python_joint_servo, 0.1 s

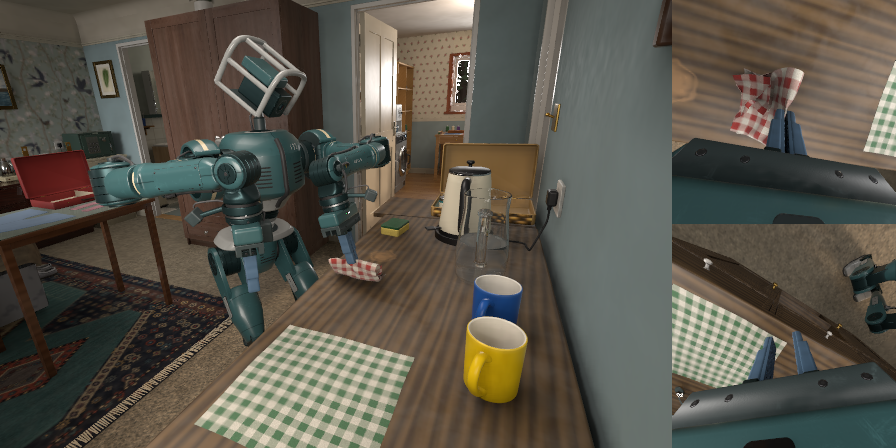R joints 99 51 -91 83 -85 96 -36, 522 -317 108, 1 0 -100, -93 37 -1, 25. L joints 97 -3 -94 69 81 -90 95, 523 -65 75, 26 11 -96, 39 -92 0, 2. Torso joints 321. Base. Camera 1073 -568 413, -73 61 -32, 65 76 -4
right.servo_j([1.735, 0.895, -1.597, 1.454, -1.490, 1.673, -0.630])
right.gripper.move(0.025)
left.servo_j([1.685, -0.058, -1.638, 1.198, 1.422, -1.565, 1.656])
left.gripper.move(0.002)
torso.move(0.321)
base.move(0.000, 0.000, 0.000)

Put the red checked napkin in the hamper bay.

left.servo_j([1.762, -0.011, -1.612, 1.253, 1.486, -1.615, 1.655])
left.gripper.move(0.000)
